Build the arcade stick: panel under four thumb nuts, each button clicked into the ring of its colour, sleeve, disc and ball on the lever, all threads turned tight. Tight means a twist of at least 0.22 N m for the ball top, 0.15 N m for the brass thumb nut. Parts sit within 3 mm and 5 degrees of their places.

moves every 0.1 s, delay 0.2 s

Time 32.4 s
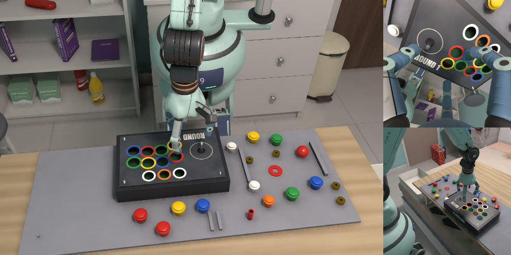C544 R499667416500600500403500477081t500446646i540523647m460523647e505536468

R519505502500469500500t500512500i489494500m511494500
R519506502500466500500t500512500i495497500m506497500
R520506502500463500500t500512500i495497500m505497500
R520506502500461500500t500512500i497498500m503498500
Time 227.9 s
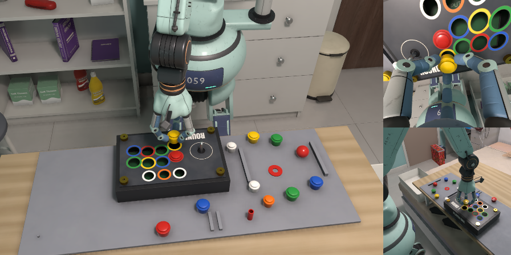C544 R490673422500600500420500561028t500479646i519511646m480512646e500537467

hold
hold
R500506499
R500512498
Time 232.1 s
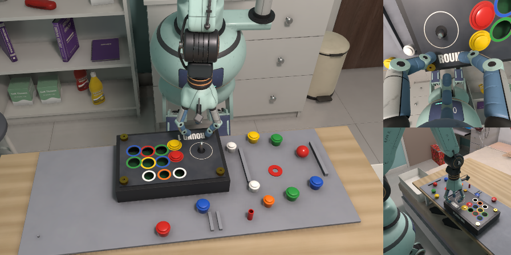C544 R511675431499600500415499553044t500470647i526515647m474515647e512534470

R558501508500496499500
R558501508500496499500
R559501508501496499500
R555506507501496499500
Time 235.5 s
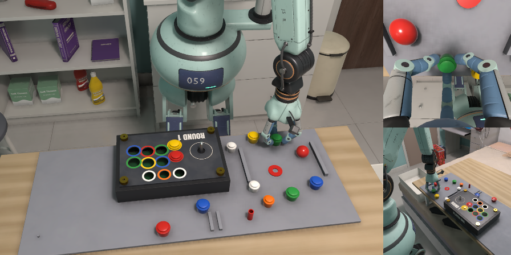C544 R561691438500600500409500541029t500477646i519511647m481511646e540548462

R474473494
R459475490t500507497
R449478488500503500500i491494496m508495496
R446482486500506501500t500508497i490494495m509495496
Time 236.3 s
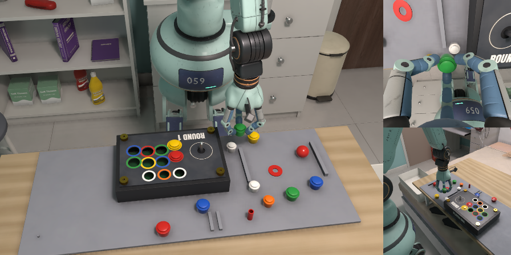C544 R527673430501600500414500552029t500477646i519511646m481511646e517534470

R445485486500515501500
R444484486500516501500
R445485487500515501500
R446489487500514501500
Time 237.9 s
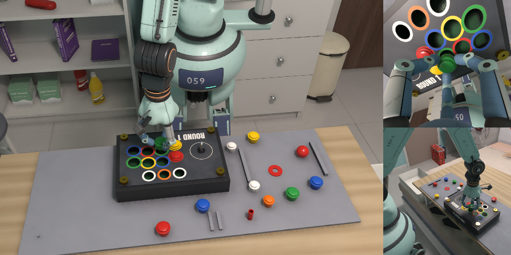C544 R481677419499600498443501582028t500477646i519511646m481511646e496540463

R500507500
hold
hold
hold
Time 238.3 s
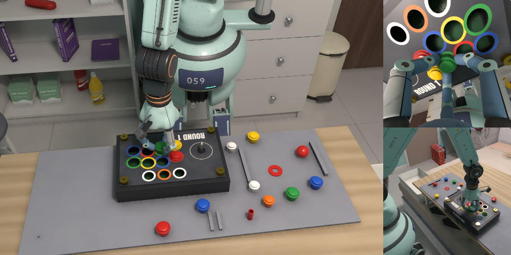C544 R481680419499600497443502582028t500477646i519511646m481511646e495541461

Rt500505498i495496498m505497498
Rt500501500i499500500m501500500
Rt500498500i502501500m498501500
Rt500496500i503502500m496502500
Rt500493500i506503500m494503500
Ri505503500m495503500
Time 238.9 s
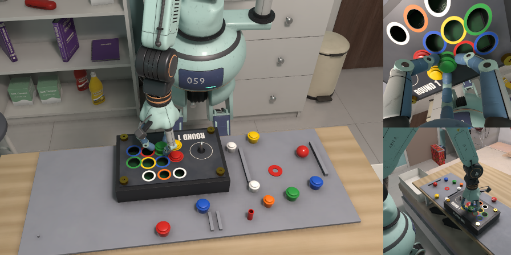C544 R481680419499600497443502582031t500476647i521512647m480512647e495541461

Rt500497500
Ri501501500
R498497503
R494492508501500500500
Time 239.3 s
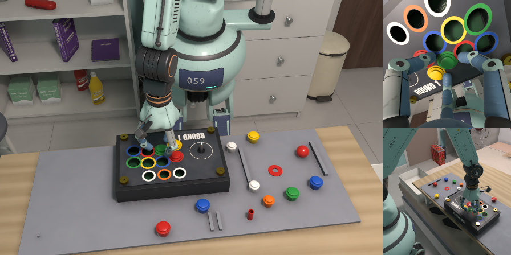C544 R481680419499600497443502582044t500470647i526515647m474515646e495541461

R491492512502500500500
R489498514502500499500
R491506512502500499500
R496512506
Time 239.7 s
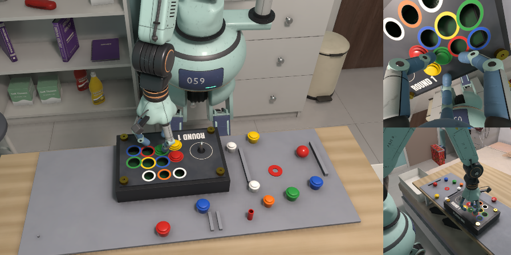C544 R479677423499600498443501582044t500470647i526515647m474515646e494539464

R499514501
R499518501
R499518502
Rt500497503
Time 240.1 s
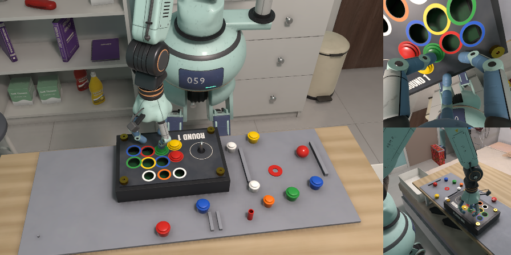C544 R477679424501600498443502582043t500472644i526515647m474515646e492540463

Rt500496504
Rt500496505
Rt500495506
R498509503
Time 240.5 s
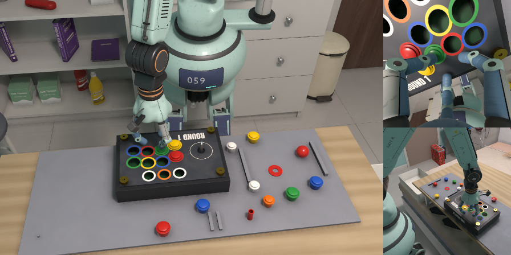C544 R478680424502600496443504582042t500473643i526515647m474515646e492540463

R498498503t500494506
R501492499504495503500
R507490490503486503500t500496502
R515490480502478502500t500501498
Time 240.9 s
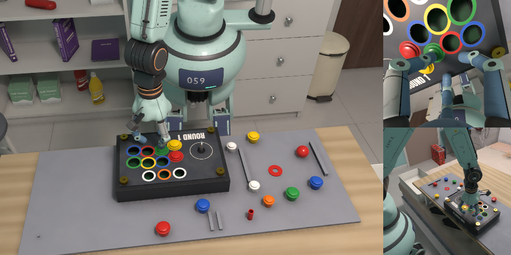C544 R477678425501600498443503582045t500468649i526515647m474515646e493539465

R522495470501472501500t500503497
R527498464501467500500
R529500461500464500500
R529501460500463500500
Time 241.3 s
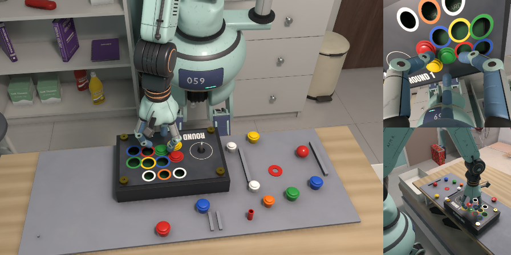C544 R484675415499600500417499556045t500469647i526515647m474515646e498541461

R529501460500462499500
R529501460500461499500
R530502460500462500500
R527508464500464500500
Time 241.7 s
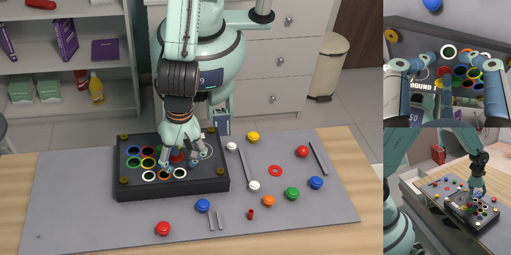C544 R495675400500600501401499511044t500470647i526515647m474515646e503546455

R522519471499468499500
R514524481499474499500
R507522491499481500500
R502516497499489500500
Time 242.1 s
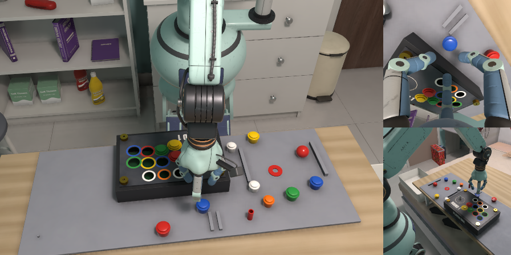C544 R507681383500600501411500454044t500470647i526515647m474515646e508559445

R500507500500496500500
R499502500500499500500
hold
R500500501
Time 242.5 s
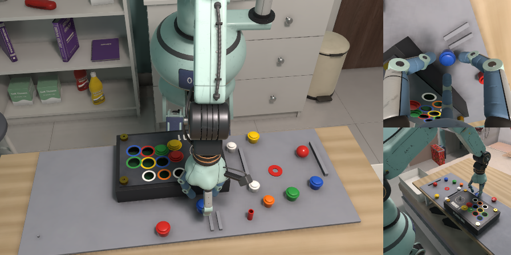C544 R508686382500600500419500441044t500470647i526515647m474515646e509561443

R500503501
R500509500
R499513500
R499513500
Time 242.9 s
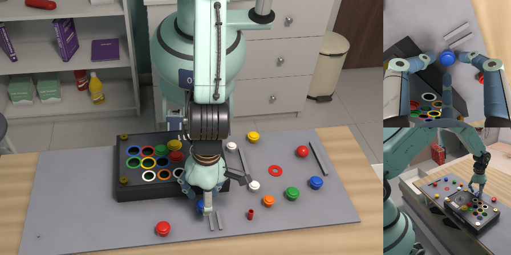C544 R508687382500600500419500441044t500470647i526515647m474515646e509562442

R500509500
R500504500
R500501500
hold
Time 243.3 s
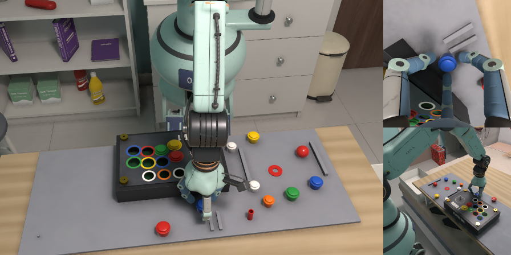C544 R508691382500600500419500441044t500470647i526515647m474515646e509565441

hold
Rt500506500i495497500m504498500
hold
Rt500506500i495497500
Rt500506500i495497500m504498500
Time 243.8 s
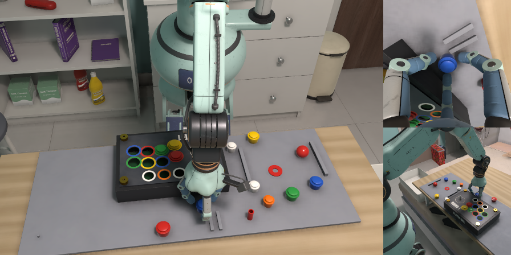C544 R508692382500600500419500441037t500474647i523513647m476514646e509565441

Rt500506500i495497500m504498500
Rt500501499i498498499m504498500
Rt500503498i497498498m502499499
Rt500506497i492495496m506496497
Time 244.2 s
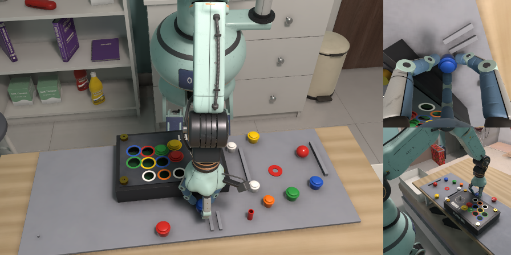C544 R508691382500600500419500441031t500478647i520512648m479512647e509565441

Rt500510497i488493495m509494496
Rt500510496i488493494m511494495
R500493500500498500500
R500480501500494500500i489493495
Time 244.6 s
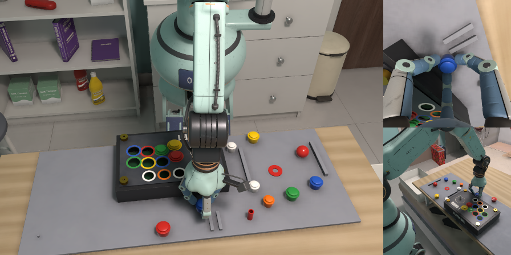C544 R508692382500600500419500441029t500479646i519511647m479511646e509565441

R494469507500490500500
R484463517500487500500t500508497
R474469527500486500500
R465481536501485500500
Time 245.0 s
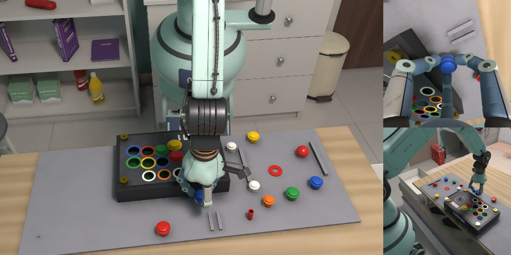C544 R505680385500600500428500431028t500479646i519512646m479512646e507556447

R461491539501485500500
R461494540501485500500
R467497535501487500500
R476501526501491501500
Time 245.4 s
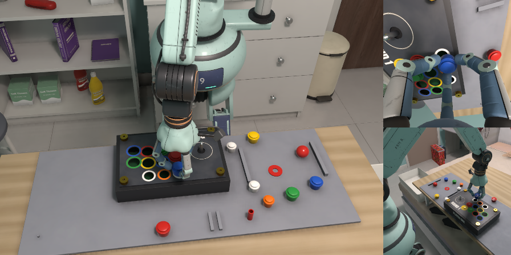C544 R489674401500600500445500417028t500479646i519511646m480512646e500545457

R486503515501494501500
hold
hold
hold
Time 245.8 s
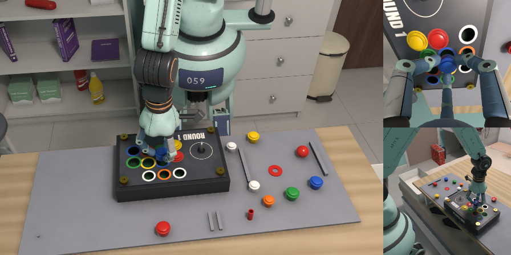C544 R483674409500600500453500412028t500479646i519511646m480512646e497543460

hold
R500506500
R500511500
R500512500
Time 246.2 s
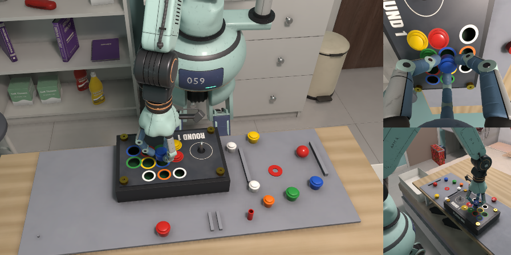C544 R483675409500600501453500412028t500479646i519511646m480512646e497543460

R501511500
R501507500
hold
hold
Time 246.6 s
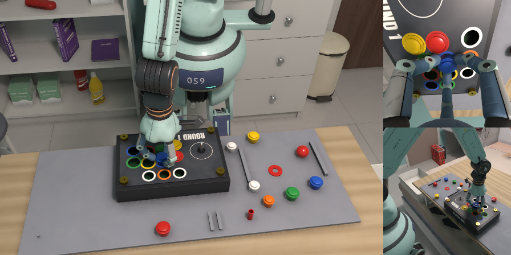C544 R483680409500600501453500412028t500479646i519511646m480512646e496546457

Rt500506498i491495497m509496497
Rt500502499i497498499m503499499
Rt500499500i501500500m499501500
Rt500497500i503501500m497501500
Rt500495500i504502500m496502500
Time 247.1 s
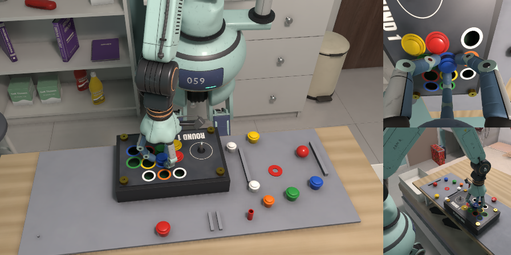C544 R483680409500600501453500412031t500478647i520512647m479512646e496546457

Rt500492500i506503500m494503500
Rt500494500i504503500m497502500
hold
R499499499i501500500
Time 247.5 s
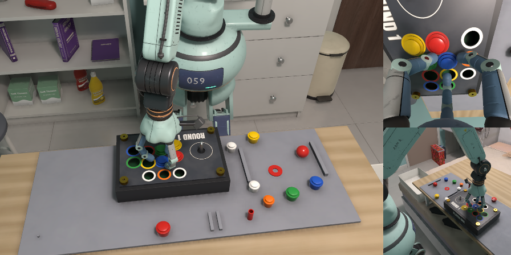C544 R483680409500600501453500412043t500471647i525515647m474515647e496546457

R496495495
R493492489
R491495485
R491502485
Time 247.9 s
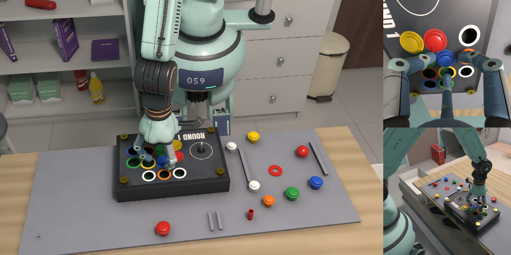C544 R481678407500600501453500412044t500470647i526515647m474515647e496546457

R494509490
R498514496499500500500
R500517499
R500519499
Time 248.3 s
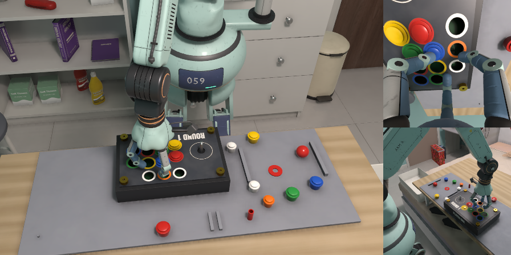C544 R479679403500600501453501412044t500470645i526515647m474515647e494549454

R499518498t500499503
Rt500498504
hold
Rt500497505
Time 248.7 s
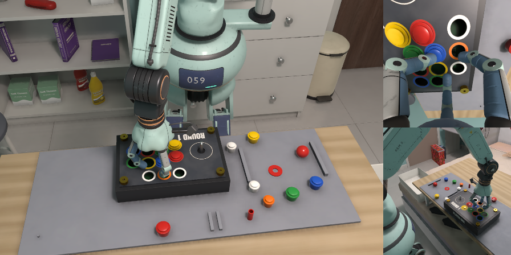C544 R479680403501600502453503412043t500472644i526515647m474515647e494550453

R499516497t500497505
R499506497t500496505
R500494498t500496505
R504483502
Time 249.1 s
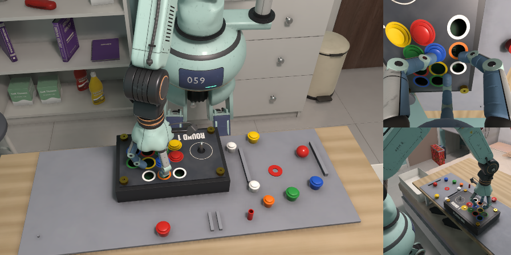C544 R479679403501600503453503412044t500471647i526515647m474515647e494549454

R512474507t500499500
R528479516t500502498
R543489524t500502497
R552496529
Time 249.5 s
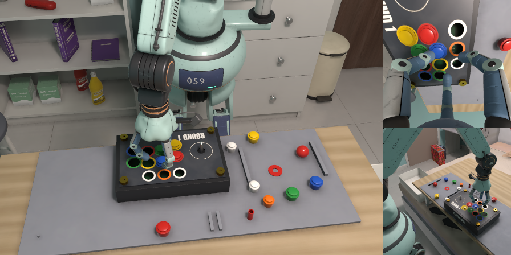C544 R485671406500600500453500412045t500468649i526515647m474515647e498542460

R553500530
R553502531500501499500
R553503531
R554503531
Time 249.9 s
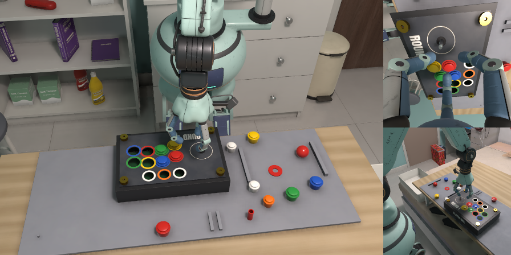C544 R507670419499600499453499412044t500470647i526515647m474515647e508536468

R553503530
R554503531
R551505529
R545518526
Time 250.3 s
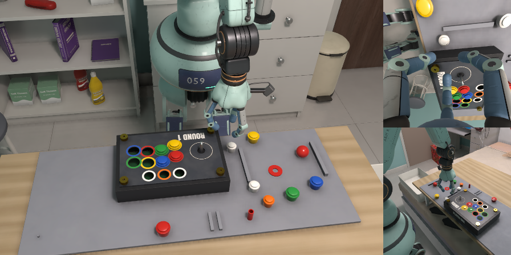C544 R530671432499600499452499412044t500470647i526515647m474515647e518533473

R535531520
R520534511
R508528504
R501516501
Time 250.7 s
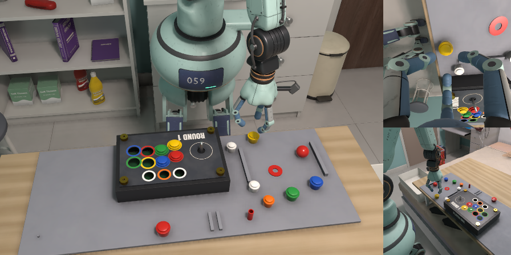C544 R545682440499600500452499412044t500470647i526515647m474515647e529538468

hold
hold
hold
R499511499
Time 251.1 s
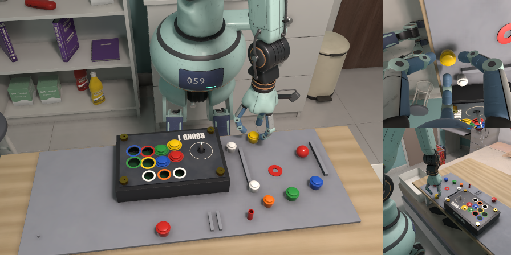C544 R545686441500600500452500412044t500470647i526515647m474515647e530541465

R499520498
R500516499
R500505500
hold
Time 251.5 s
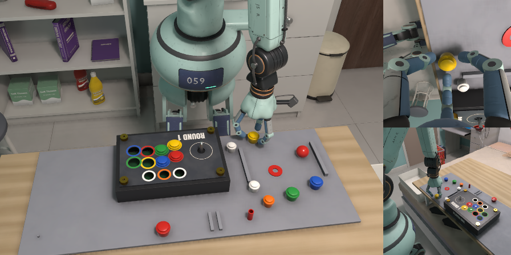C544 R545691440500600500452500412044t500470647i526515647m474515647e532544461

hold
Rt500505500i495497500m504498500
hold
Rt500505500i495497500m504498500
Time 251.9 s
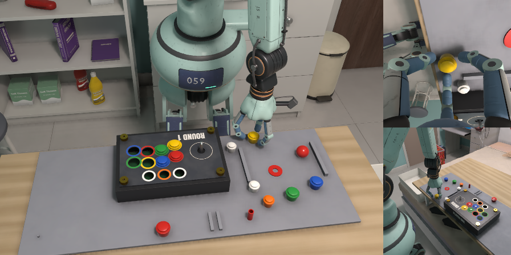C544 R545691440500600500452500412044t500470647i526515647m474515647e532545461

Rt500505500i494497499m504498500
Rt500505500i494497499m504498500
Rt500505500m504497500
Rt500502499i497498499m503498499
